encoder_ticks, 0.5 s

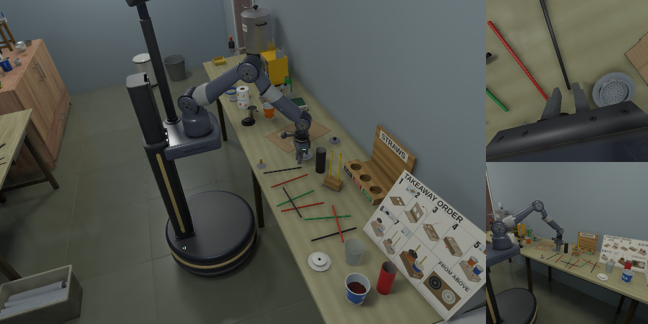R joints 32 65 67 -3 54 -22, 502 -290 836, -10 1 -99, 14 99 0, 24. Torso joints 570. Base. Camera 14 -1531 1938, 13 76 -63, 96 -25 -11
2414,2789,2806,2013,2657,1796,24,570,0,0,2048

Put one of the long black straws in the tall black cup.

2416,2844,2791,2011,2620,1797,13,570,0,0,2048
